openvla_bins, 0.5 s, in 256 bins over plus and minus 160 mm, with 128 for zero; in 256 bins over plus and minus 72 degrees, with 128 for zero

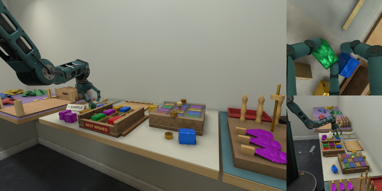R -312 42 853, 37 81 45, 89 -16 -43, 46, tips 0 -36 152, 19 11 148, -32 18 152. Base. Camera 261, -4 -98 -21

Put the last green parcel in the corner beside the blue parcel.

152 84 99 127 145 136 53 128 128 128 128 128 128 128 128 128 128 128 128
